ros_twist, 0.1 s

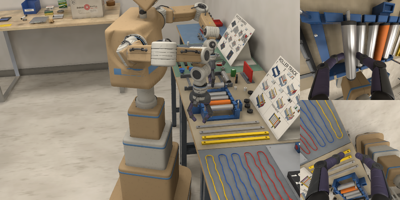R 342 -327 185, 0 0 -100, -98 18 0, 27, tips 0 -22 146, 0 21 147. L 358 198 90, 10 -33 -94, 29 -89 34, 25, tips 0 22 145, 0 -20 146. Base. Camera 458 -1535 995, -23 83 -50, 97 24 -5

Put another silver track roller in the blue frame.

right_twist: {linear: {x: 0.000, y: 0.000, z: 0.000}, angular: {x: 0.00, y: 0.00, z: 0.00}}
right_gripper: {position: 0.027}
right_thumb: {thumb_x: 0.000, thumb_y: 0.000, thumb_z: 0.000}
right_index: {index_x: 0.000, index_y: 0.000, index_z: 0.000}
left_twist: {linear: {x: 0.000, y: 0.000, z: -0.060}, angular: {x: 0.00, y: 0.00, z: 0.00}}
left_gripper: {position: 0.010}
left_thumb: {thumb_x: 0.000, thumb_y: 0.000, thumb_z: 0.000}
left_index: {index_x: 0.000, index_y: 0.000, index_z: 0.000}
cmd_vel: {linear: {x: 0.000, y: 0.000}, angular: {z: 0.00}}
